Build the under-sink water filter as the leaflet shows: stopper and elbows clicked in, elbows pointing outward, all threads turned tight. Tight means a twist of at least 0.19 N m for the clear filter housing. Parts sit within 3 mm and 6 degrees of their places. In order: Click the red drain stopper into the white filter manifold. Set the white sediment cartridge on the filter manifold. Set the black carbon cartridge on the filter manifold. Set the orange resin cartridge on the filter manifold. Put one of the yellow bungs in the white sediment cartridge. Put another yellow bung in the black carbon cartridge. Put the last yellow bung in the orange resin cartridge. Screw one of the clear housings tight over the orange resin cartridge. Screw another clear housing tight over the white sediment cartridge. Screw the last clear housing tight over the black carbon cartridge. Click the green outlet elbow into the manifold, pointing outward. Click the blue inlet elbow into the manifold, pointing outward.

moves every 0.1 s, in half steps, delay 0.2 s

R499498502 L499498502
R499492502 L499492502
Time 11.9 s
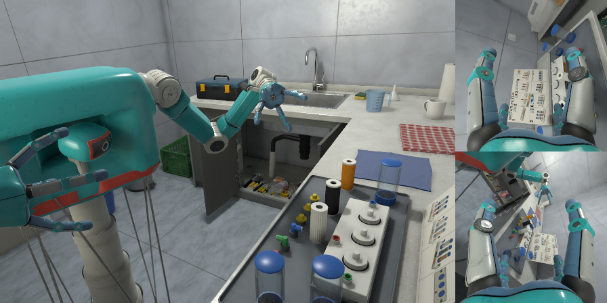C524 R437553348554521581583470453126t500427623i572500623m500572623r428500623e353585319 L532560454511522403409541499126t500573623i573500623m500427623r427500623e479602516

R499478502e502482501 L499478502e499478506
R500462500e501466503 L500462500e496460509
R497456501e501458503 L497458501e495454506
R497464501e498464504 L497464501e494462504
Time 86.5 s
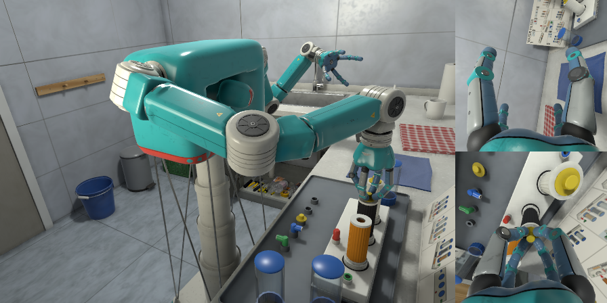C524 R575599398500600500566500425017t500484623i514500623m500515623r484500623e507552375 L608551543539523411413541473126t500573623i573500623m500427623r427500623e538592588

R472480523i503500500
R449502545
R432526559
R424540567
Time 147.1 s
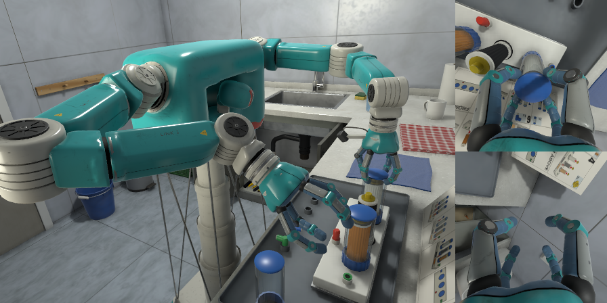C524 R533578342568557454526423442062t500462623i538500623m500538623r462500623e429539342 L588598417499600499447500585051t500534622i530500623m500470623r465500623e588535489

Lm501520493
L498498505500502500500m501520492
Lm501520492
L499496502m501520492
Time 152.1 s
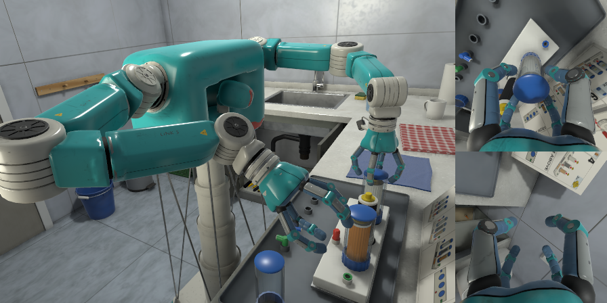C524 R533578342568557454526423442062t500462623i538500623m500538623r462500623e429539342 L588598418499600500561501579063t500538623i538500623m500462623r462500623e589535490

Lt500496500i495500500m500505500r505500500
hold
Lt500496500i495500500r502500500
Lt500496500i495500500m500499500r500500499
Lt500496500i495500500m500499500
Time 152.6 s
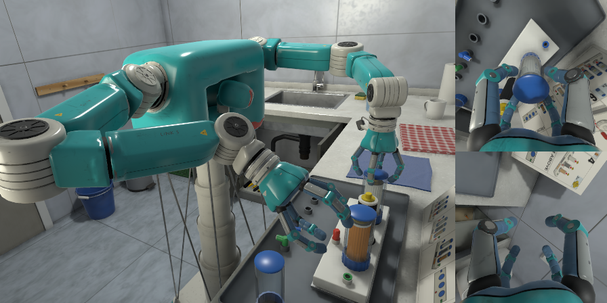C524 R533578342568557454526423442062t500462623i538500623m500538623r462500623e429539342 L588598418499600500560501580059t500536623i536500623m500464623r464500623e589535490

Lt500496500i495500500
Lt500496500i500500499
Lt500497499i495500498m500506499r506500499
Lt500492498i487500496m500514497r514500497
Lt500488495i479500492m500521493r521500494
L500496500500514500500t500487495i479500492m500521493
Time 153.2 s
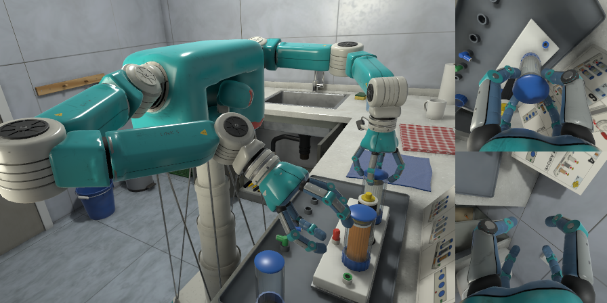C524 R533578342568557454526423442062t500462623i538500623m500538623r462500623e429539342 L588598419499600500560501580053t500531623i531500623m500464623r464500623e589535490

L500496500500538500500m500520494r520500494
L498496499500564500500
L497496501500588500500
L497496501500602500500
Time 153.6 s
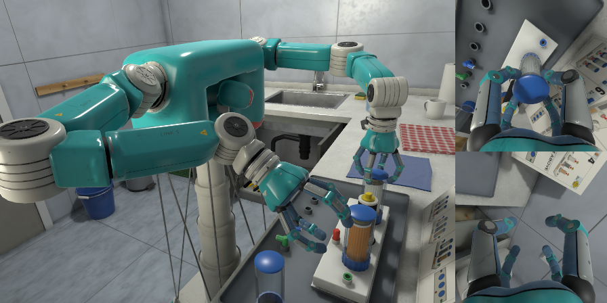C524 R533578342568557454526423442062t500462623i538500623m500538623r462500623e429539342 L588599418499600500575501567051t500530622i529500623m500465623r465500623e589535490

R497498501 L497498501502608501500
L495498502502606501500
L495496502502606501500
L494498504502608501500
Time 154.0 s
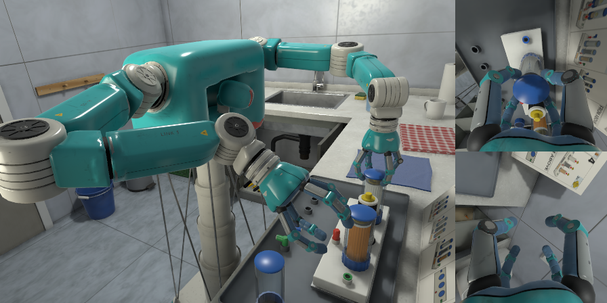C524 R533578342568557454526423442062t500462623i538500623m500538623r462500623e429539342 L588599418499600500600501496051t500530623i529500623m500466623r465500623e589535490

L494498504502608501500
L493498506502606501500
L493498506502606501500
L492498507502606501500
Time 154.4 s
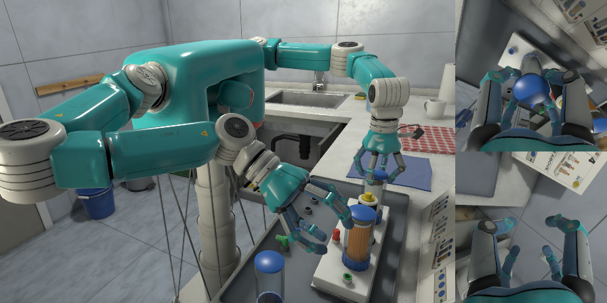C524 R533578342568557454526423442062t500462623i538500623m500538623r462500623e429539342 L589599418499600500566500425051t500530623i529500623m500466623r465500623e589535489

L494498508502608501500
L493498510503608499500
L495498511503606499500t500486495i480501492m500517494r519501494
L495498511504604500500i480501492r519501494
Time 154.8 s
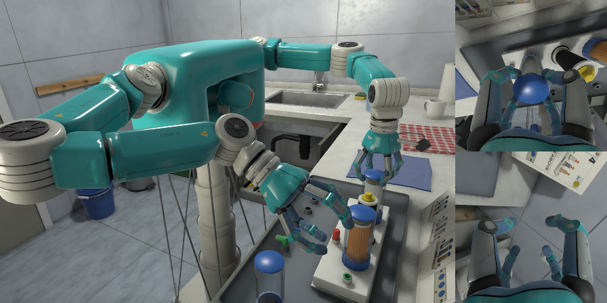C524 R533578342568557454526423442062t500462623i538500623m500538623r462500623e429539342 L588599417499600499490499400051t500531623i530500623m500466623r466500623e589535489

L497498512504606500500i480501492r519501494
L499498513504606500500i479502492r518502494
L500498511502606501500i479502492r518502494
L501498512502606501500i479502492m501518494r518502494
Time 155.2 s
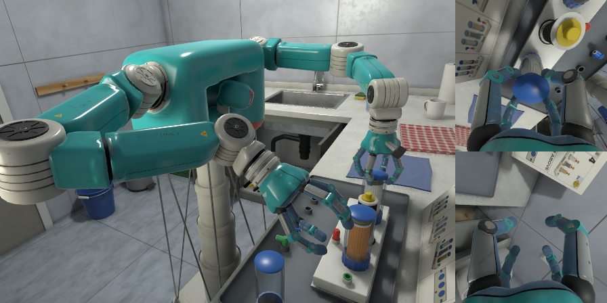C524 R533578342568557454526423442062t500462623i538500623m500538623r462500623e429539342 L588599417499600499421499438051t500530622i530500623m500466623r466500622e589535489

L501498512503606499500i479502492r518502494
L502498510503604499500i479502493r518502495
L502498510503604499500i479502493r518502495
L505498509503594499500i479502492m501519494r518502494
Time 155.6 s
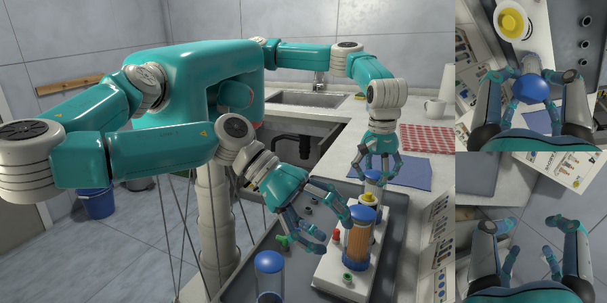C524 R533578342568557454526423442062t500462623i538500623m500538623r462500623e429539342 L587599417499600499401499515051t500530622i530500623m500466623r466500622e589535489

L505498509503578499500i479502492m501519494r519502494
L504498506501562498500i479502492m501519494r519502494
L504498506501552498500i479502492m501519494r519502494
L504498506501542498500i479502492m501519494r519502494
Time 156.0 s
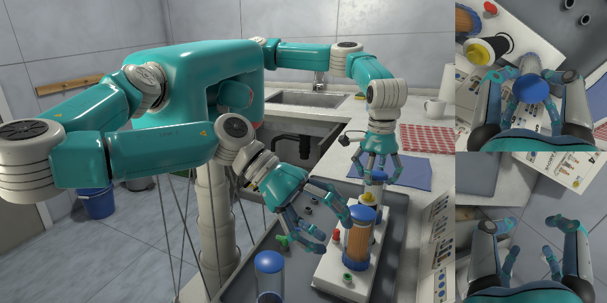C524 R533578342568557454526423442062t500462623i538500623m500538623r462500623e429539342 L587599418498600500431499573051t500530622i530500623m500466623r466500623e589535489

L505498504501534498500i479502492m501519494r519502494
L505498504501522498500i479502492m502519494r519503494
Li479502492m502519494r519503494
Li479503492m502519494r519503494
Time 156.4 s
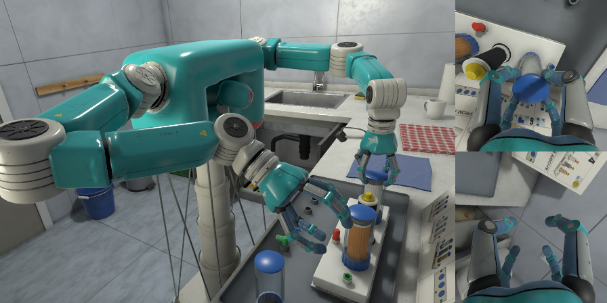C524 R533578342568557454526423442062t500462623i538500623m500538623r462500623e429539342 L587599418499600499455500589051t500530622i530500623m500466623r466500623e589535489

Li479503492m502519494r519503494
L499498502500500500500i479503492m502519494r519503494
Li479503492m502519494r519503494
Li479503492m502519494r519503494
Li479503492m502519494r519503494
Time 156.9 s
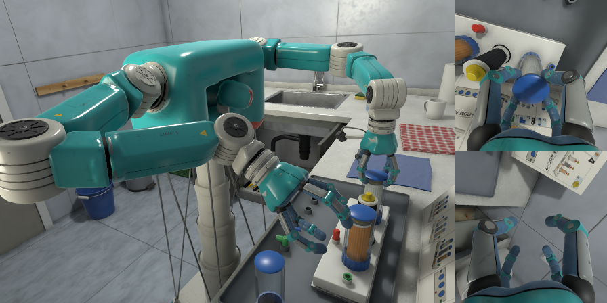C524 R533578342568557454526423442062t500462623i538500623m500538623r462500623e429539342 L587599418499600500455500590051t500530622i530500623m500466623r466500623e589535489

Li479503492m502519494r519503494
R497500501499498502500t500497500i502500500m500503500r497500500 L501498503t500493498i488502497m501511498r511502498
R495504502496494509500 L503496503t500499500i499500500m500501500r501500500
R491510505493488521500i502500500 L505496504t500501500i501500500m500499500r499500500
R490514507488478532500 Lt500503500i502500500m500498500r497500500
R487514510487470540500 L503498503501500498500t500504500i502500500m500497500r496500500
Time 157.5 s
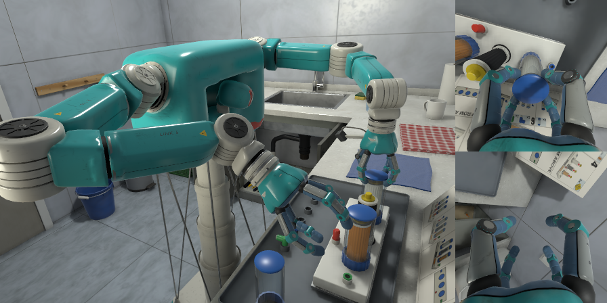C524 R532579342567560455532423445066t500460623i539500623m500540623r460500623e429538342 L587599418499600500456500590053t500531623i531500623m500464623r465500623e589535489

R478516514486464546500 Li502500500m500497500
R471516520485458548500 L499488502r499500500
R468516523488454547500 L499472502m500501500
R470518524490452546500 L507458514495496498500i500500499r501500500
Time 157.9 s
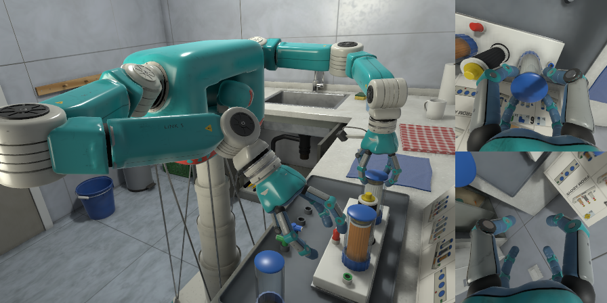C524 R528583345555575463566434465068t500459623i540500623m500540623r460500623e431533342 L588599418499600500456500590060t500534623i535500623m500462623r462500623e589535490

R471518522491452544500 L523456541484486493500m500501500
R471518522494450543500 L541458569473476488500t500502500i502500500
R472518523497446540500 L552466589465470484500t500503500
R474518519501444538500 L557470598461468485500r499500500
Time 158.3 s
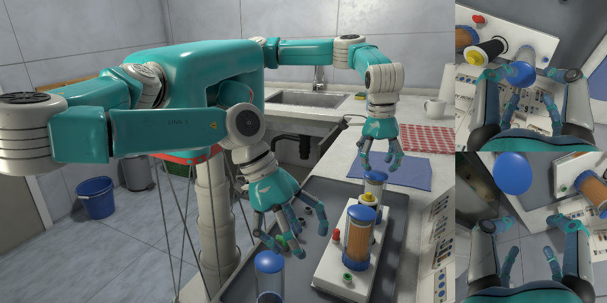C524 R521588350538589475592460498068t500459623i540500623m500540623r460500623e433529342 L592591424504600492449509586059t500535623i535500623m500462623r462500623e593530497

R475520517503444537500 L557474598457468488500
R476520515504444535500 L559476599457468489500i501500500
R477520516508446532500 L558476600455470493500
R481518513510450526500 L558476600454470495500
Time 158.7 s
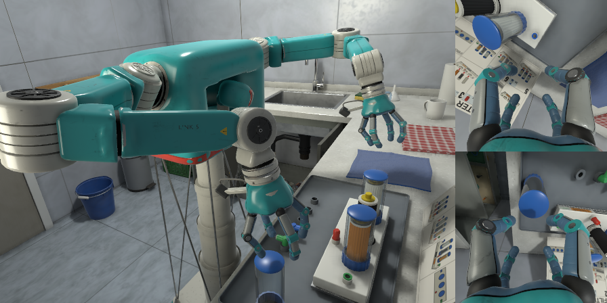C524 R515593354518598489592487538068t500459623i540500623m500540623r460500623e436528341 L605585445521592466433539563062t500537623i537500623m500462623r462500623e602527530

R485514509509460519500 L559478599453472497500
R491514505507472514500 L557478593455476497500
R495512502503486508500 L551480586459478499500
R497510501 L543484570465484500500
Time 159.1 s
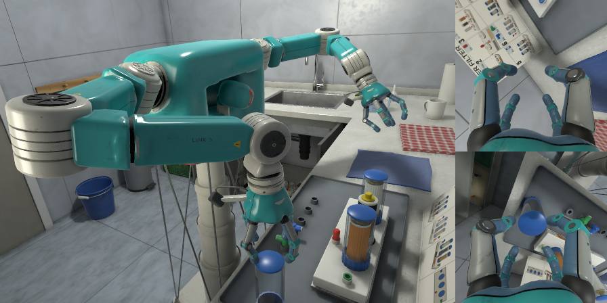C524 R511597357502600499575499567068t500459623i540500623m500540623r460500623e441530341 L618580467535574443425559529062t500537623i538500623m500462623r462500623e596527564

L529488548474490499500
R500500500500500500500 L517492530484494502500
L507496514493498501500
L503498503498498499500
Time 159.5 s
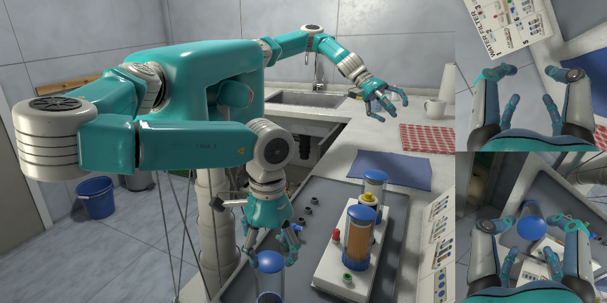C524 R511600357500600500572500569068t500459623i540500623m500540623r460500623e442531341 L627576480543559431423563506062t500537623i538500623m500462623r462500623e585524582

hold
hold
hold
R496510500
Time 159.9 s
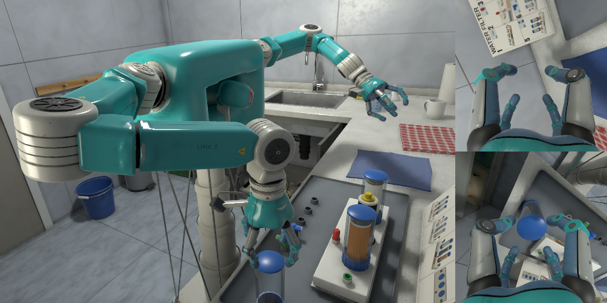C524 R511600357500600500572500569068t500459623i540500623m500540623r460500623e442531341 L627576481543558431423564504062t500537623i538500623m500462623r462500623e584524584

R495524502
R495530502
R497528501498498499500t500504500i496500500m500495500r504500500
R499520502t500505500i495500500r505500500e504506500
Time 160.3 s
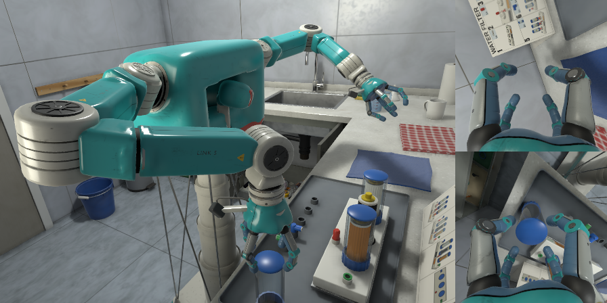C524 R510603357500600500572500569068t500459623i540500623m500540623r460500623e442532341 L627576481543558431423564505062t500537623i538500623m500462623r462500623e584524584

R499512502t500505500i495500500m500495500r505500500e504500500
Rt500505500i495500500m500494500r505500500
Rt500505500i495500500m500494500r505500500
Rt500505500i495500500m500494500r505500500
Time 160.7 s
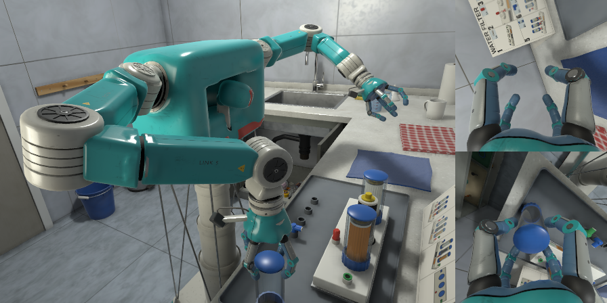C524 R510608357500600500571500570059t500464623i536500623m500536624r463500623e443534341 L627576481544558431423564505062t500537623i538500623m500462623r462500623e584524583

Rt500501500i495500500m500500499r501500500
Rt500503499i495500499m500493498r506500499
Rt500509497i488500496m500485495r514500496
Rt500514495i481500493m500478493r521500493
Rt500515495i480500492m500478492r522500492
R499488502
R499472502500496500500
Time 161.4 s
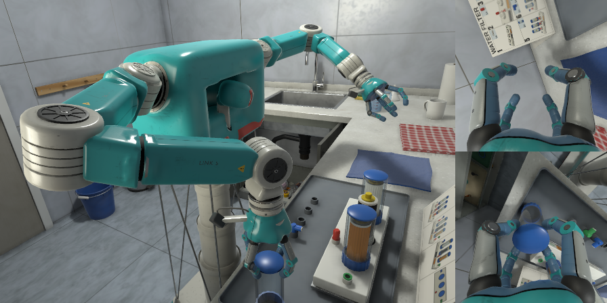C524 R510608357500600500571500570051t500468623i532500623m500532623r467500623e443534341 L627576481543558431423564505062t500537623i538500623m500462623r462500623e584524583

R498450499500486500500i481500493
R498430499500470500500
R499412502500456500500
R499396502500446500500
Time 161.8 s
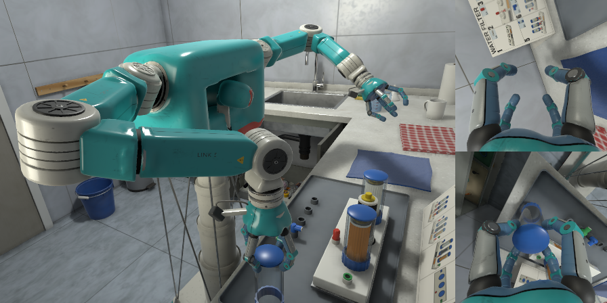C524 R510602357500600500568500573051t500468623i531500623m500532623r467500623e442531341 L627576481543558431423564505062t500537623i538500623m500462623r462500623e584524583

R505392504500442500500
R513392510500440500500
R530398520498442499500
R550410531498442499500
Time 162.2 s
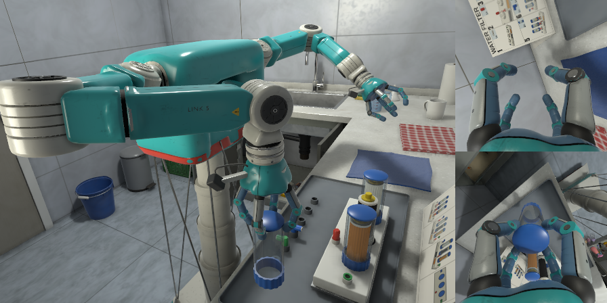C524 R511581357500600500535500594051t500468623i531500623m500532623r467500623e441522341 L627576481544558431423564505062t500537623i538500623m500462623r462500623e584524583

R567432541499442502500e581480505 L499498502
R580454551499442502500
R588474557500442500500
R592488559500440500500
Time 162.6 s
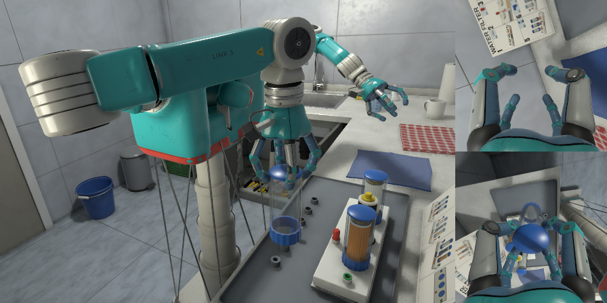C524 R521562364500600500490500600051t500468623i531500623m500532623r467500623e453517342 L627576481544558431423564505062t500537623i538500623m500462623r462500623e584524584

R591496556498442499500
R591498556499442497500
R590500558501442498500
R592500559501442498500
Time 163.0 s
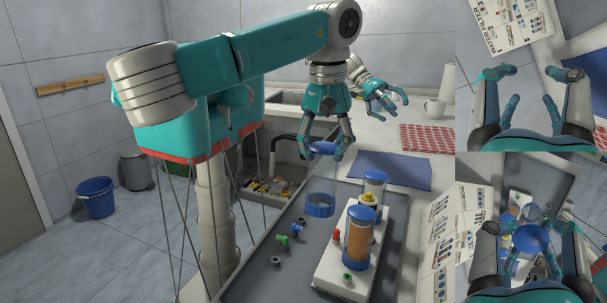C524 R539559375500600500452500588051t500468623i531500623m500532623r467500623e477518348 L627576481544558431423564505062t500537623i538500623m500462623r462500623e584524584

R590500558499442497500e583494564
R585500555498444499500
R571502547498454499500
R551508534499464497500
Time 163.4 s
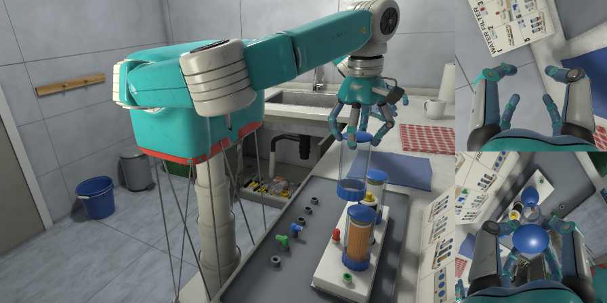C524 R562560389500600501416500554051t500468623i531500623m500532623r467500623e497518361 L627576481544558431423564504062t500537623i538500623m500462623r462500623e584524584

R531512518501476498500
R512512508501490498500
R499508502
hold
